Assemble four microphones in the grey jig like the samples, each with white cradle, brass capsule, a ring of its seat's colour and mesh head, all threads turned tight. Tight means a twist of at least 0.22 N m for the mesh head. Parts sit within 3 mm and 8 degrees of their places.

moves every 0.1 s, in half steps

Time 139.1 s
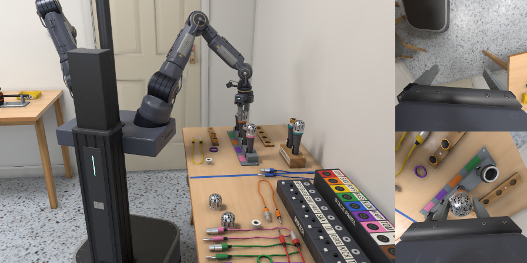C522 R558648652500600500546500589055e501536661 L332612724500600500404500527110e340519654

R500500498500386500500e518480459
R499500498500388502500
R499500498500386500500
R500498498500386500500
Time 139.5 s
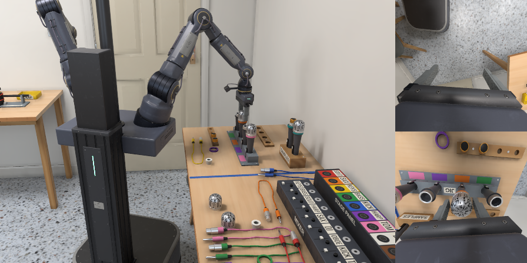C522 R558648652500600500466500594055e505532651 L333613724500600500404500527110e340518654

R499498498500386500500
R500498500500388500500
R499500498500390500500e512494468
R499498498500386500500
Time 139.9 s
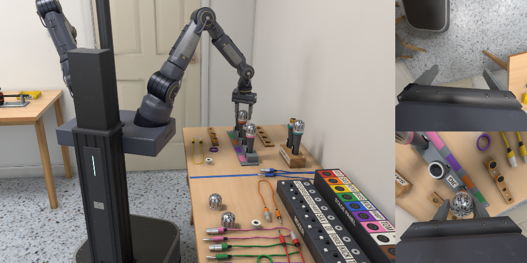C522 R558648652500600500408500540055e508530643 L333613724500600500404500527110e340519654

R499498498500388500500
R500498498500388500500
R500500498500386500500
R500500500500386500500
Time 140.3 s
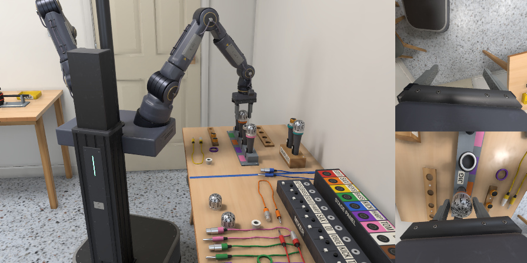C522 R559648652500600500408500461055e511529636 L333612724500600500404500527110e340519654

R498498500500386500500e510500478
R498498500500386500500
R499500498500388500500
R499500498502398500500
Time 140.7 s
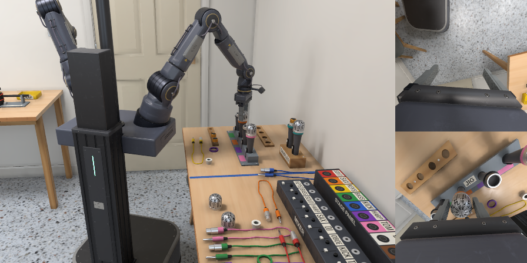C522 R559648652500600500465500406055e513529631 L333613724500600500404500527110e340519654

R499498498502420500500
R499498498500448500500
hold
hold
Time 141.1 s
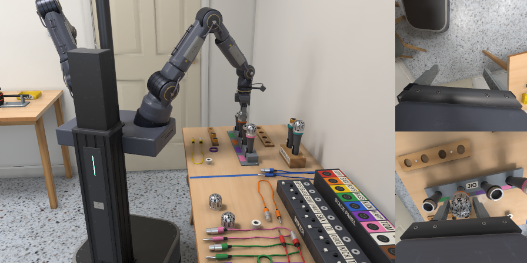C522 R558648652500600500496500400055e514529628 L333613724500600500404500527110e340519654

R500498498500500500500
R500498498500500500478
hold
hold
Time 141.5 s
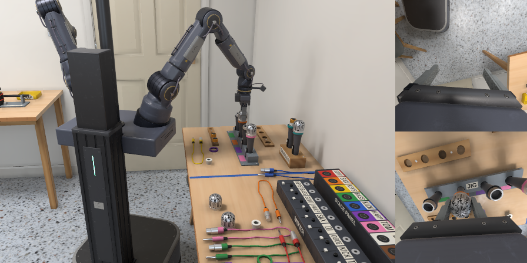C522 R559648652500600500496500400046e514529628 L333613724500600500404500527110e340519654

hold
hold
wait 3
R499500498500536500500
R499500498500574500500
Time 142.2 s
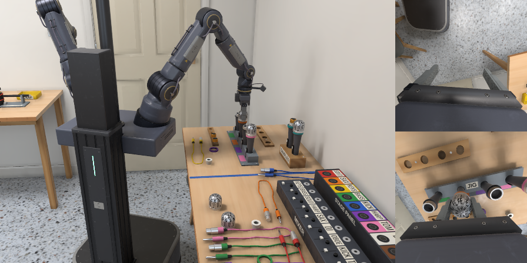C522 R559648652500600500488500401045e514529628 L333612724500600500404500527110e340519654

R498500500500600500500e490500526
R498500500500608500500
R498500500500614500500
R500500500500614498500
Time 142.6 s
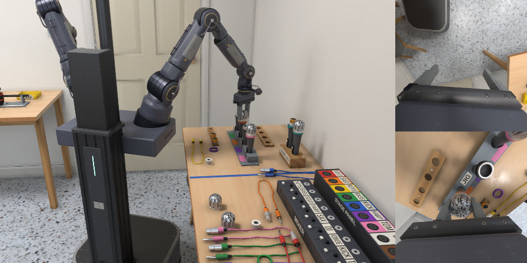C522 R558648652500600500422499437045e511529633 L333613724500600500404500527110e340519654

R500500500500616498500
R500500500500618498500e488502534
R500500498500616498500
R502500499500616498500
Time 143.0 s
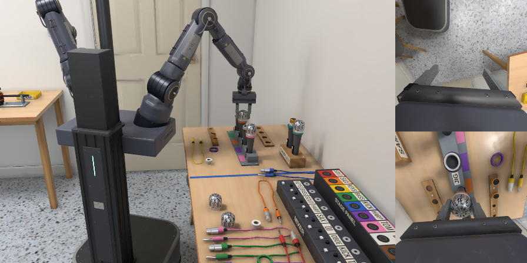C522 R558648652499600500401499515045e509530640 L332612724500600500404500527110e340519654

R502500499500616498500e486508540
R502500499500614498500
R502500499499614498500
R502500499499616498500
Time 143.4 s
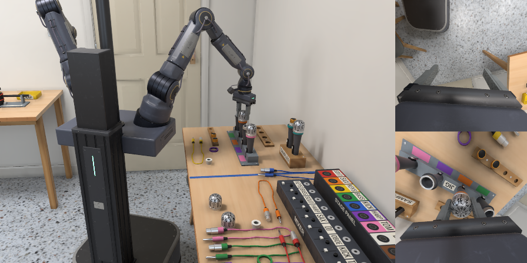C522 R558648652499600500445499584045e506531647 L332613724500600500404500527110e340519654

R503500497499616498500
R501500496499618498500e481520551
R501500496499616498500
R501500496498614500500
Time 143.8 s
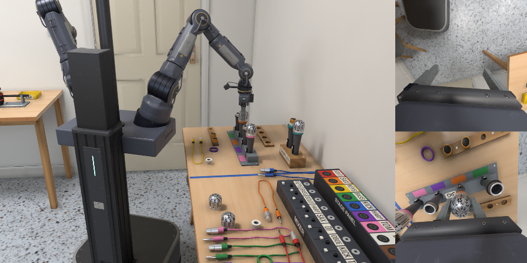C522 R558648652500600501525499597045e503535657 L332613724500600500404500527110e340519654

R501500496498614500500
R501500496498616500500e481532555
R501500496498618500500
R500500498498614500500
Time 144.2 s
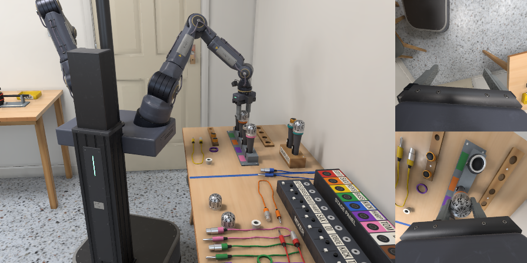C522 R558648652500600501589500546045e499540666 L332613724500600500404500527110e340519654

R499500498498614500500
R499500498498616500500e482540547
R499500498498616500500
R499500498498616500500
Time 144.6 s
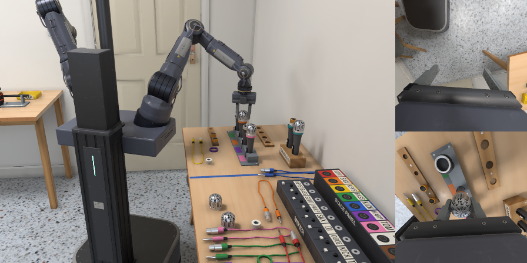C522 R558648652500600500594500467045e497548675 L333613724500600500404500527110e340519654

R499500498498618500500
R499500498500618500500e492544535
R500500498500616500500
R500500498500614500500
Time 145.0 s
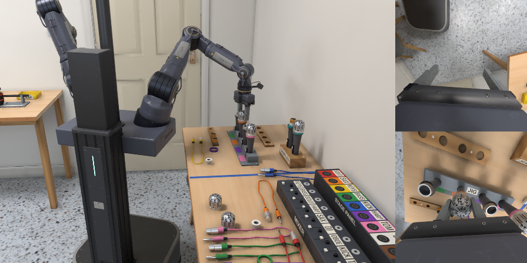C522 R558648652500600500537500407045e495556682 L333612724500600500404500527110e340518654

R500500498500604500500
R500500498500592500500e493532519
R500500498500558498500
hold
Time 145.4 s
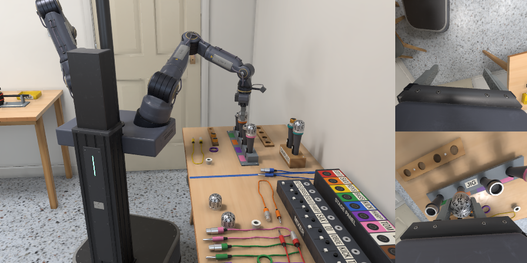C522 R558648652500600500477500403045e494562685 L332613724500600500404500527110e340519654

hold
R500500498500500500500
hold
hold
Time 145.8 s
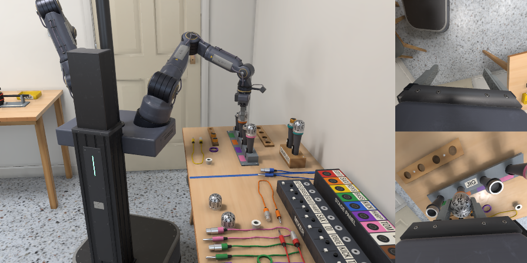C522 R558648652500600500475500403045e494562685 L332613724500600500404500527110e340519654

R500500498500500498510
hold
hold
R499500498500500500500
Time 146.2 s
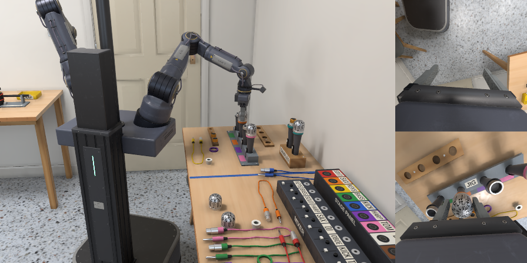C522 R559648652500600500475500403055e494562685 L332613724500600500404500527110e340519654

R498500500500494500500
R500500500500464500500
R500498498500428500500
R499498498500404500500e504472483
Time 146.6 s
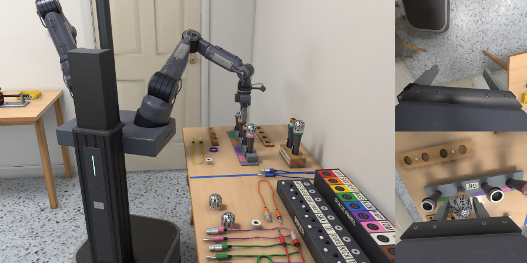C522 R559648652500600500510500400055e494559684 L332613724500600500404500527110e340519654

R499498498500390500500
R499500498500386500500
R500498498500386500500e509466473
R500498498500384500500
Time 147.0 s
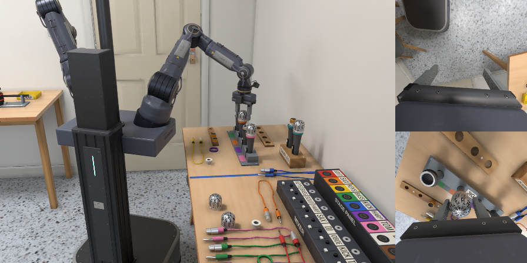C522 R558648652500600500579500438055e495552679 L332612724500600500404500527110e340519654

R500500498500384500500
R500500498500382500500e512464466
R499498498500386500500
R498498500500386500500
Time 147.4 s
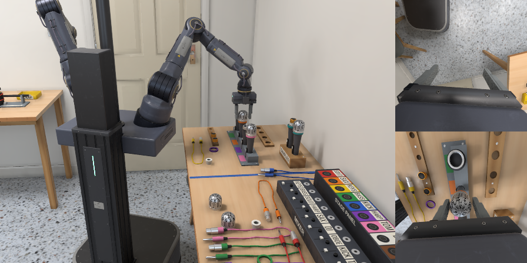C522 R558648652500600500598500518055e498544671 L333613724500600500404500527110e340518654

R500498498500386500500e514470460
R500500498500386500500
R500500498500382500500
R499498498500384502500
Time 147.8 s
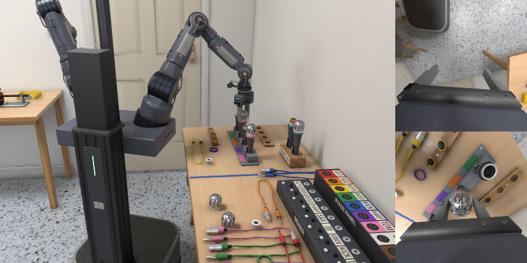C522 R558648652500600500553500585055e501538662 L332613724500600500404500527110e340519654

R499498498500384502500e517478457
R500498500500382500500
R499500498500386500500
R499498498500386500500
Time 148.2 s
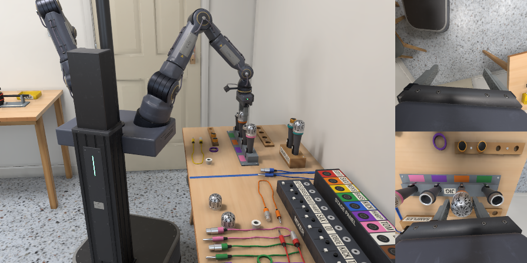C522 R558648652500600500473500596055e504533652 L333613724500600500404500527110e340519654

R500498498500386500500e515488463
R500498500500384500500
R498500500500384500500
R499500498500384500500
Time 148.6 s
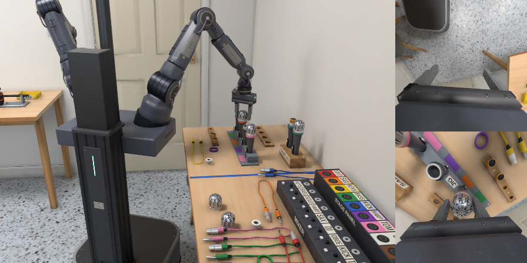C522 R558648652500600500411500545055e508530644 L333613724500600500404500527110e340518654

R499498498500386500500
R500498498500382500500
R500498498500384500500e510498474
R500500498500384500500
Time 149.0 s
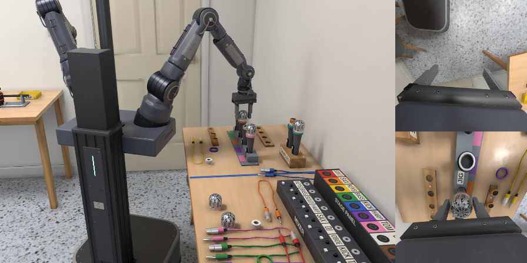C522 R559648652500600500407500464055e510529637 L333613724500600500404500527110e340518654

R498498500500384500500
R499498498500384500500
R499500498500388502500
R499500498500396500500
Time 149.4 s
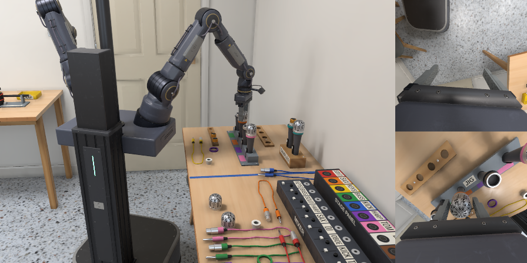C522 R559648652500600500464500407055e513530631 L333612724500600500404500527110e340518654

R500498500500410500500
R498498500500446500500
hold
hold
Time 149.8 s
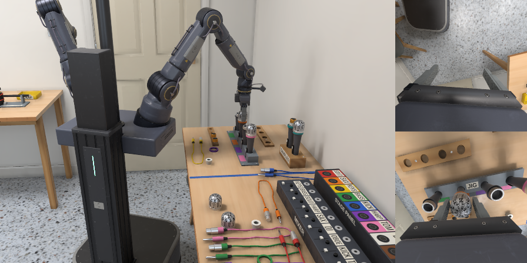C522 R558648652500600500496500400055e514530628 L333613724500600500404500527110e340519654

R499498498502500500478
hold
hold
R500500498
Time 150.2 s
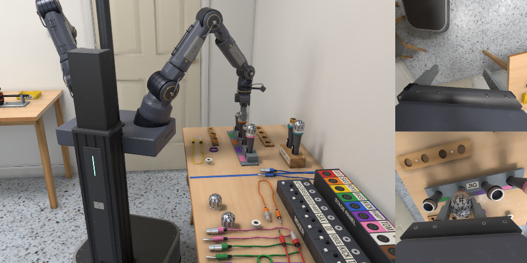C522 R558648652500600500497500400046e514530628 L333613724500600500404500527110e340518654

hold
hold
hold
hold
R499500498498528500500
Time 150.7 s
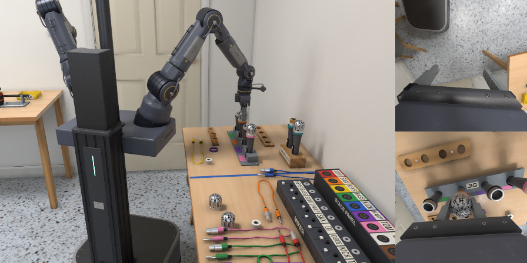C522 R559648652500600500495500400045e514530628 L333613724500600500404500527110e340518654

R499500498498560500500
R499500498500588500500e490498524
R499500498500606500500
R499500498500614500500
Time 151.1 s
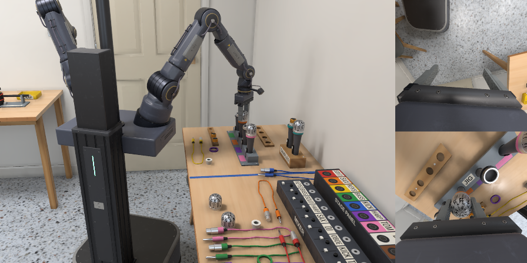C522 R558648652500600500435500424045e512529632 L333613724500600500404500527110e340518654

R500500498500616500500
R500500498500616500500
R500500500500616500500
R500500500500616500500e484504539
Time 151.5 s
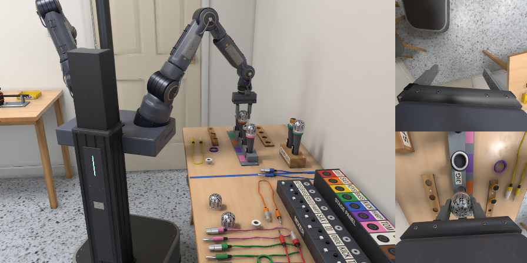C522 R558648652499600500400499499045e510530637 L333613724500600500404500527110e340518654

R500500498500614500500
R500500498499614498500
R500500498499614498500
R500500498500616498500
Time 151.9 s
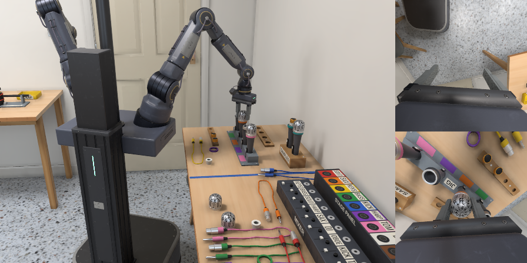C522 R558648652500600500431500573045e507531645 L332613724500600500404500527110e340519654

R500500498500614500500
R502500499498616500500e481516551
R500500498498616500500
R500500498499614498500
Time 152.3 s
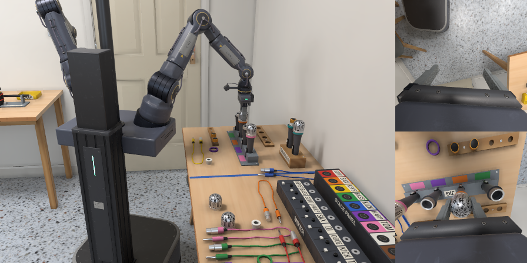C522 R558648652499600500508500600045e504534654 L332613724500600500404500527110e340519654

R501500496499614498500e481524551
R501500496498614500500
R500500498498616500500
R500500498498616500500
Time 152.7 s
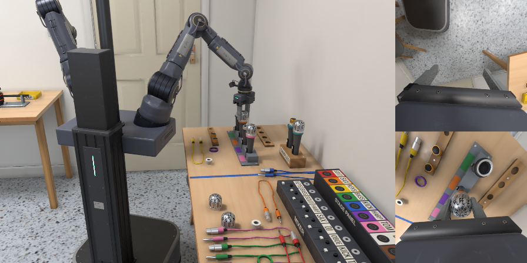C522 R558648652499600500579500562045e501539664 L333612724500600500404500527110e340519654

R500500498499616498500e482536549
R499500496499616498500
R499500496498618500500
R501500496500614500500
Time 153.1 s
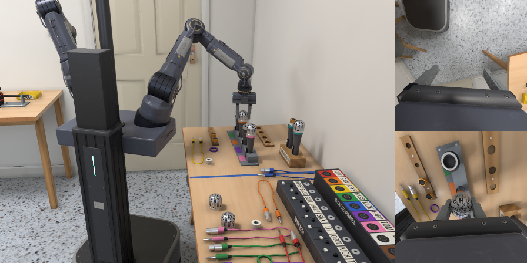C522 R558648652500600501599501483045e498546673 L332613724500600500404500527110e340519654

R500500498498616500500e488542542
R500500498498618500500
R500500498498612500500
R499500498499598498500e490536526
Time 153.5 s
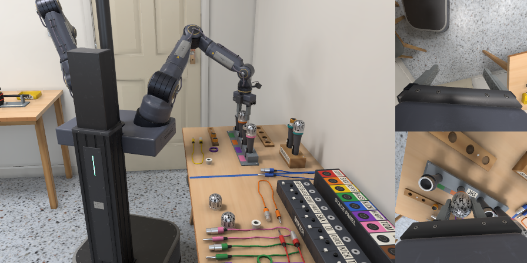C522 R558648652499600500555501417045e496553680 L332613724500600500404500527110e340518654

R499500498499580498500
R500500498498560500500
R500500498500548500500
R501500496500540498500
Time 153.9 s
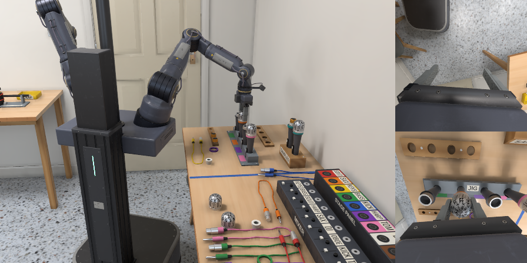C522 R558648652500600500518500402045e495558683 L332612724500600500404500527110e340519654

R500500498500538498500e495516511
R499500498500526500500
hold
hold
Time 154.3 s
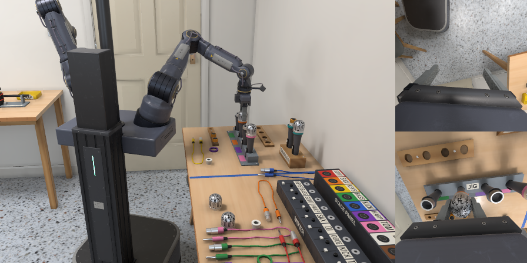C522 R558648652500600500504500400045e494559684 L332613724500600500404500527110e340518654

R500500498500510500500
R500500498500520500500
R500500498500524500500
R499500498500522500500
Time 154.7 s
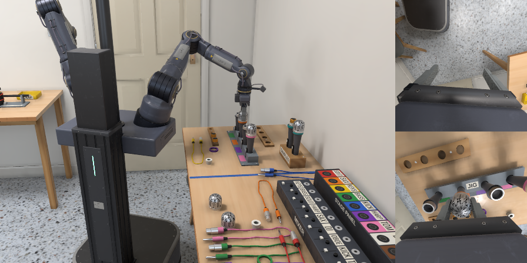C522 R558648652500600500492500400045e494560684 L332613724500600500404500527110e340518654

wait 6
R500502498
hold
hold
hold
R500500498500496500500
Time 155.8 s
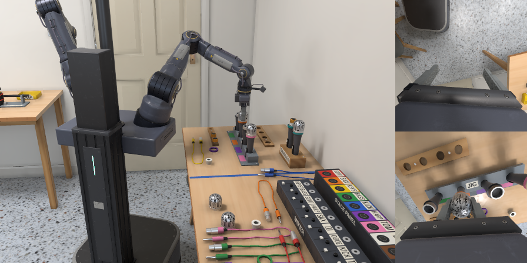C522 R558648652500600500490500400044e494560685 L332613724500600500404500527110e340518654

R502498499500490500516
R502498499500492500500
hold
hold
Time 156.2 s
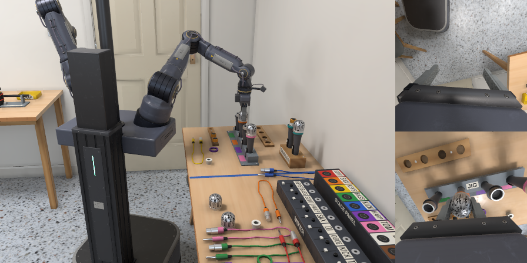C522 R559648652500600500495500400048e494560684 L332613724500600500404500527110e340519654

hold
hold
hold
hold
R499488498
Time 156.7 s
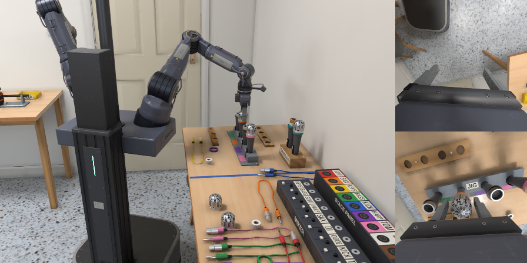C522 R559648652500600500495500400060e494560684 L332613724500600500404500527110e340518654

R499474498
R500450498
R500430498e481474493
R499422498e478472490
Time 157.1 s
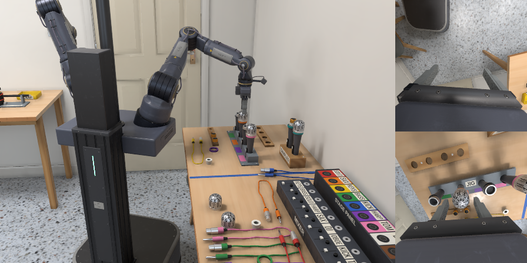C522 R559637652500600500495500400060e492556683 L333612724500600500404500527110e340518654

R500422500e480472489
R500440500
R499462498
R499484498
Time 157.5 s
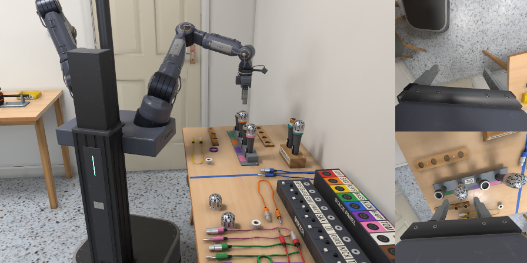C522 R559626652500600500495500400060e488551681 L332613724500600500404500527110e340519654

hold
hold
B499500500
B492499500
B480498501
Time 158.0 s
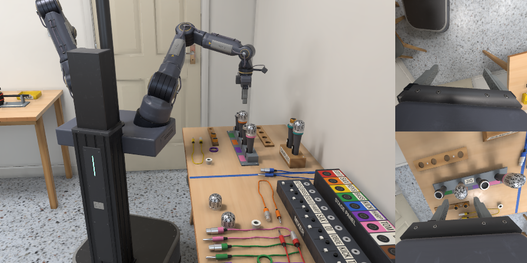C522 R559626652500600500495500400060e488550680 L332613723500600500404500527110e339519653

R499498494 B465496501
B453494501
B443493502
B439493502
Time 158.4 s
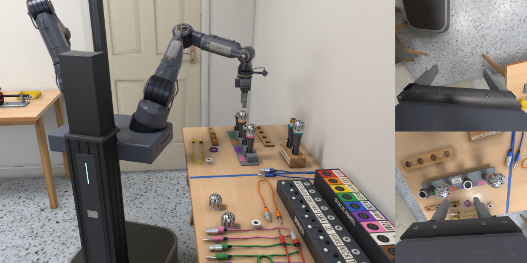C522 R556626633500600500495500400060e485550662 L329612704500600500404500527110e337518634

B439493502
B441493502
B448493502
B457494501
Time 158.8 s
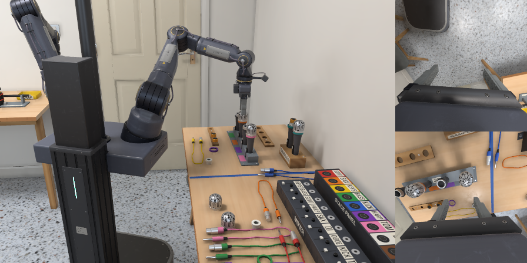C522 R552626610500600500496500400060e481551638 L325613679500600500403500526110e333519610

B471496501
B485499501
hold
hold
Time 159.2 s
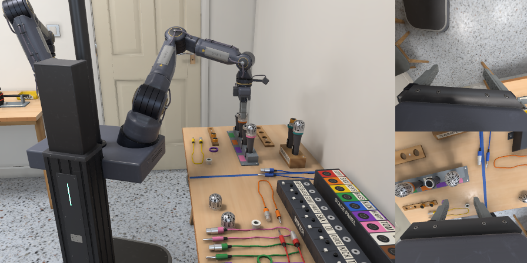C522 R550626602500600500496500400060e479550630 L323612671500600500403500526110e331519602

hold
hold
hold
hold
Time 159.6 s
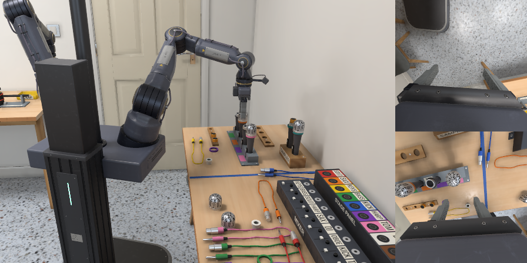C522 R550626603500600500496500400060e479550630 L323612671500600500403500526110e331519602

hold
R500504484500488500500
R499512463500472500500
R498520432500450500500
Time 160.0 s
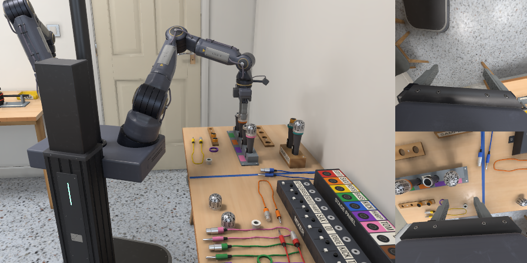C522 R550627599500600500505500400060e481549629 L323613671500600500403500526110e331519602

R500528407500430500500
R499534393500418500500
R498536390500416500500e558464432
R496536388500414500500e562466424
